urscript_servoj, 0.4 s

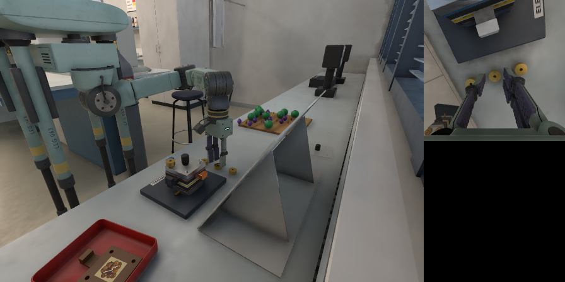R joints -80 96 83 119 81 92 67, 623 139 40, 0 0 -100, -95 30 -1, 36. Torso joints 562. Base. Camera 953 -372 386, -52 75 -42, 82 57 -1
servoj([-1.3884, 1.6780, 1.4555, 2.0795, 1.4207, 1.6128, 1.1719])
rq_move(178)
set_torso([0.562])
set_base([0.000, 0.000, 0.0000])

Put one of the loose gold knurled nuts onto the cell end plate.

servoj([-1.3891, 1.6599, 1.4878, 2.0868, 1.4522, 1.5924, 1.1694])
set_base([0.000, 0.000, 0.0001])
